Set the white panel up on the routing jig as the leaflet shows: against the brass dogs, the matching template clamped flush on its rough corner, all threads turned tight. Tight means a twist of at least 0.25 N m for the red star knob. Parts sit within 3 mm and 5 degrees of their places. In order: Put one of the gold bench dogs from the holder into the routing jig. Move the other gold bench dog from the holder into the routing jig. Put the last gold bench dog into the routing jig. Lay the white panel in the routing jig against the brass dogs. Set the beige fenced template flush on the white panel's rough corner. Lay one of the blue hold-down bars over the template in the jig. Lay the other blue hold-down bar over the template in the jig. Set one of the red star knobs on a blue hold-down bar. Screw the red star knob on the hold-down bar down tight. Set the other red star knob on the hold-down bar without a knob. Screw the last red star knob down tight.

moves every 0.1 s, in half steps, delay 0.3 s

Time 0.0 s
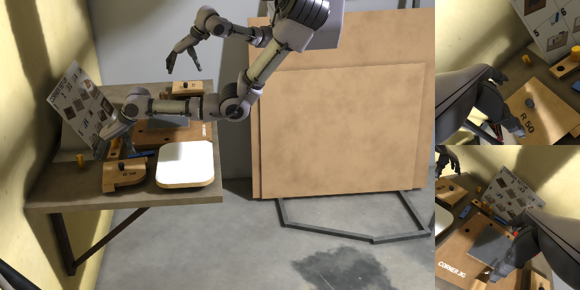C530 R461658678500600500400500495096t515488623i526605624m505606625r484606622l460602603e558638705 L406694584500600500600500506096t515512623i526395624m505394625r484394622l460398603e508641560

hold
L500500497
L497504487497498502500
L498510468492494506500
L497516447487490510500
L498522423483488513500
L498522403479486519500
L502522385473486524500
L507518368466486529500
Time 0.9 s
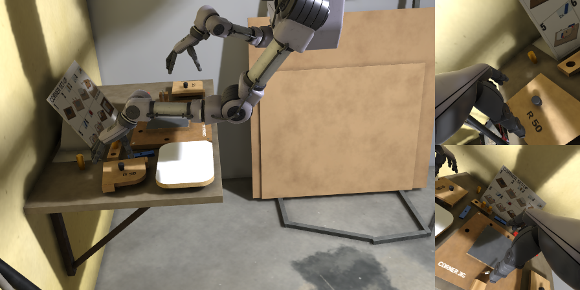C530 R461658678500600500400500495096t515488623i526605624m505606625r484606622l460602603e558638706 L405697575495600493599506511096t515512623i526395624m505394625r484394622l460398603e511644557

L513510361463490531500
L520500353459496535500
L528488354454502536500
L536478363451510535500
L541466380450520534500
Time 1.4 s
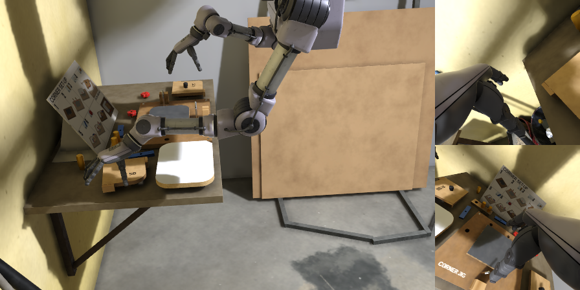C530 R461658678500600500400500495096t515488623i526605624m505606625r484606622l460602603e558638706 L406700541474590465593533516096t515512623i526395624m505394625r484394622l460398603e523651545

L540450405454530536500
L529430449469540539500
L511420501491546537500
L503420533508550529500
L508428549515554519500e529498472
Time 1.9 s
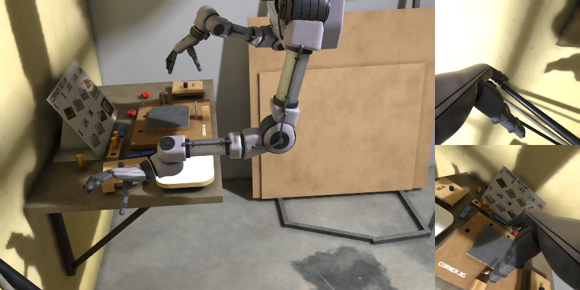C530 R461658678500600500400500495096t515488623i526605624m505606625r484606622l460602603e558637706 L414690510441557443577561481096t515512623i526395624m505394625r484394622l460398603e543655529

L520438555516554508500e529498475
L531452559518554497500
L542466554518552484500
L552480544514546472500
L558494536512538463500
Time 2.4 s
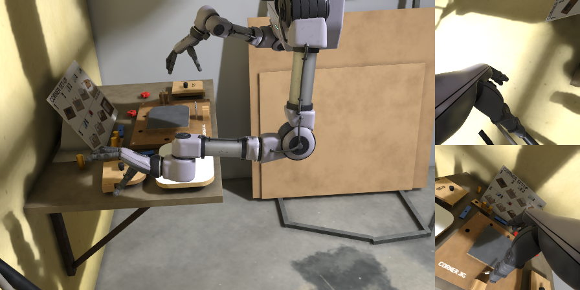C530 R461658678500600500400500495096t515488623i526605624m505606625r484606622l460602603e558638705 L416672521413546482549576458096t515512623i526395624m505394625r484394622l460398603e551654522

L562502525510528457500
L566508510505520451500
L569510497502510448500
L567510486502498448500
L566508477501490449500
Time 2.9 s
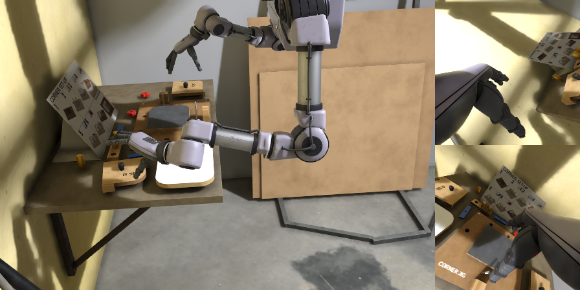C530 R461658678500600500400500495096t515488623i526605624m505606625r484606622l460602603e558638705 L432670532431571517555566448096t515512623i526395624m505394625r484394622l460398603e558652515

L561502471498482451500
L557498463496476455500
L553494461495470461500
L551492461494468466500
L545488463494468472500
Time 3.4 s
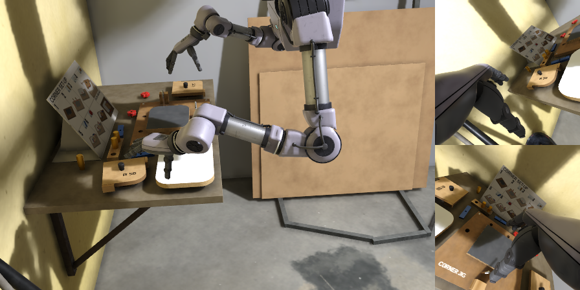C530 R461658678500600500400500495096t515488623i526605624m505606625r484606622l460602603e558638705 L450672527469594514582534453096t515512623i526395624m505394625r484394622l460398603e564649508

L539486465494468476500
L534486469495470481500
L528486474496472485500
L521488478496478488500
L518490484497482492500
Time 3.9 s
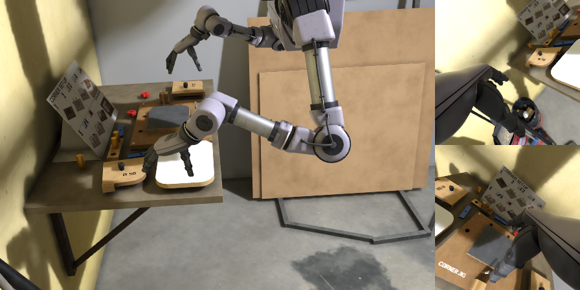C530 R461658678500600500400500495096t515488623i526605624m505606625r484606622l460602603e558638705 L463670516492600504597508479096t515512623i526395624m505394625r484394622l460398603e568647504

L513492487496488495500
L508496494498492497500
hold
hold
hold
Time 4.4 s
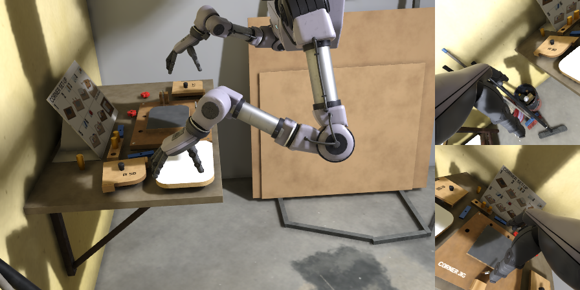C530 R461658678500600500400500495096t515488623i526605624m505606625r484606622l460602603e558638705 L469667511500600500600500495096t515512623i526395624m505394625r484394622l460398603e569646503

hold
Lr500502500
Lr502525500l502510504
Lr505555484l508539504
Lr504557458l512560482
Lr502535447l509549455
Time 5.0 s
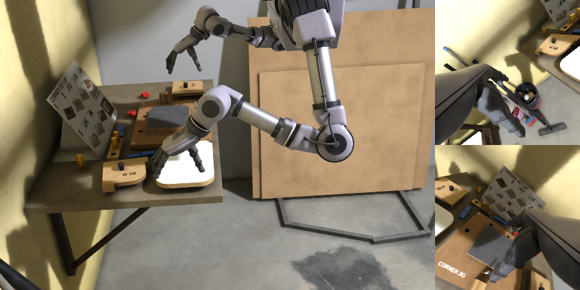C530 R461658678500600500400500495096t515488623i526605624m505606625r484606622l460602603e558638705 L469667511500600500600500496096t515512623i526395624m505394625r484396622l460398603e569647504

Lr500509466l504521458
Lr500501486
Lr500501496l500501494
Ll500500496
Rr500498500 Lr500500499
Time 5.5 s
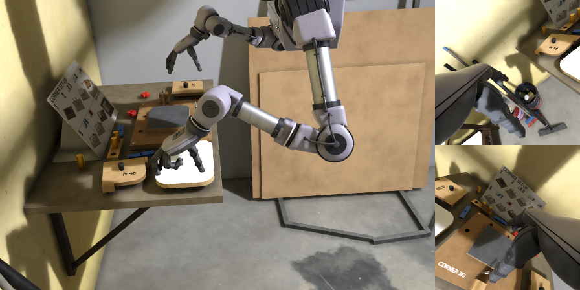C530 R461658678500600500400500495096t515488623i526605624m505606625r484606622l460602603e558638705 L469667511500600500600500496096t515512623i526395624m505394625r489459569l473463565e569647504

Rr502475500l502490504
Rr505445484l508461504
Rr504443458l512440482
Rr502465447l509451455
Rr500489467l504479458
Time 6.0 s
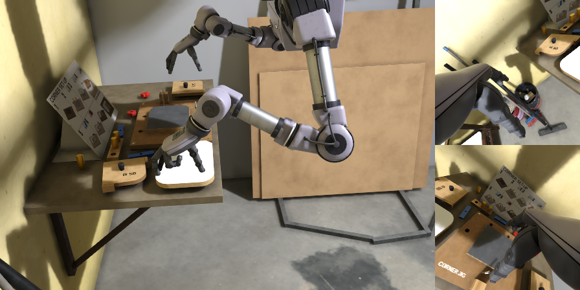C530 R461658678500600500400500495096t515488623i526605624m505606625r486588622l462594607e558638705 L469667511500600500600500496096t515512623i526395624m505394625r489460566l473462560e569647504

Rr500498489
Rr500500495l500499494
R497502500t500502501i500498501m500498500l500500496
R490506497t500505501i499495501m500494500
R478514492t500508501i499492501m500491500
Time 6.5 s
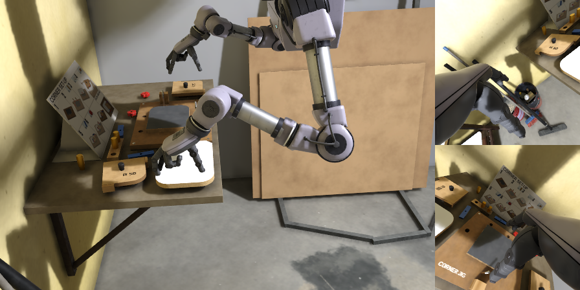C530 R461658678500600500400500495096t515488623i526605624m505606625r489539570l473538563e558638705 L469667511500600500600500496096t515512623i526395624m505394625r489460566l473462560e569647504

R454528480t500510501i499491500m500490500
R431540470t500510500i499491500m500490500
R415548459t500510500i499490500m500490500
R407554458t500510500i499490500m500490500
R403558456t500511500i499490500m500489500 L500500500
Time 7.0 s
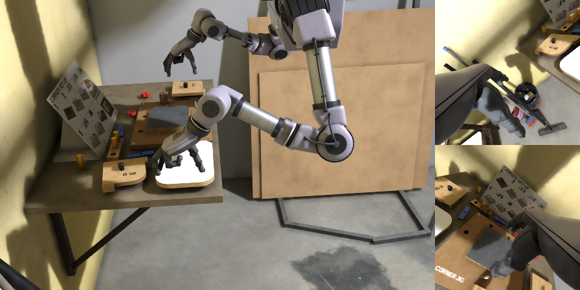C530 R454662675500600499400500495082t515498625i525594626m505595625r489540566l473538560e549650685 L469667511500600500600500496096t515512623i526395624m505394625r489460566l473462560e569647504

R401560458t500511500i499490500m500489500
R401560458t500510500i499490500m500490500
R403558456t500503500i500495500m500495500
R404558458t500503500i500497500m500497500
R405558460t500499500i500498500m500499500
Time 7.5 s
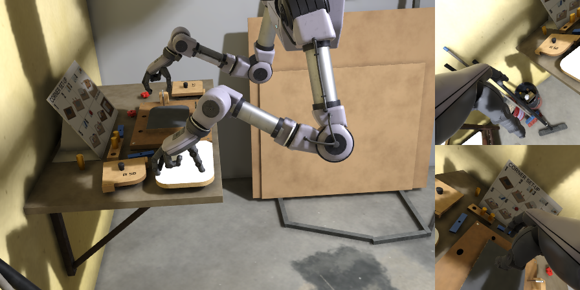C530 R430677664501600499400501495048t515515624i523578626m505578625r489540566l473538560e527654658 L469667511500600500600500496096t515512623i526395624m505394625r489460566l473462560e569647504

R402558459t500507499i500495499m500496499r500500499l500500499
R405556460t500501500i500499500m500499500r500500501l500500499
R416550467t500501500i500501500r500500501l500500501
R430544471l500500501
R454528483m500501500
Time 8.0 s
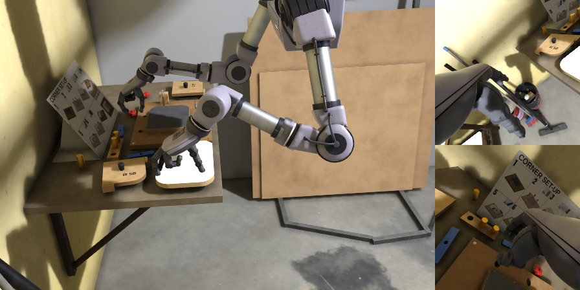C530 R405692653501600500400501495036t515521624i523571625m505572625r489540565l473538559e506645647 L469667511500600500600500496096t515512623i526395624m505394625r489460566l473462560e569647504

R475514491
R492506499
hold
hold
hold
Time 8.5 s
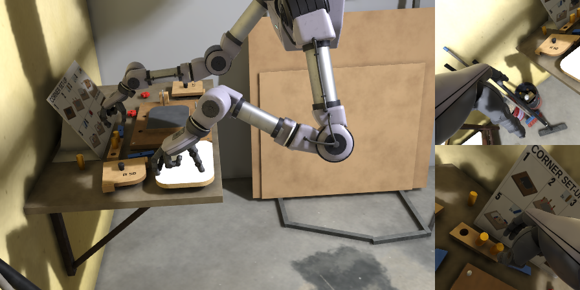C530 R391700647501600500400501495038t515520624i523573625m505573625r489540566l473538560e494637644 L469667511500600500600500496096t515512623i526395624m505394625r489460566l473462560e569647504

hold
R495512504
R494526505
R494538505
R498542501
R500538500
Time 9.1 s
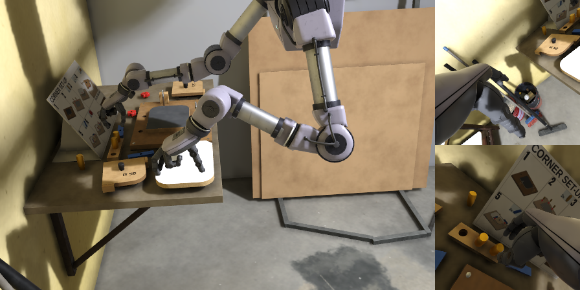C530 R391701648500600500400500495038t515520624i523573625m505573625r489540566l473538560e493636645 L469667511500600500600500496096t515512623i526395624m505394625r489460566l473462560e569647504

R500530500t500502500i500498500m500498500
R498520501t500505500i499494500m500495500
R501512502t500508500i499491500m500492500
Rt500510500m500490500
R500502500t500504500i499494500m500495500
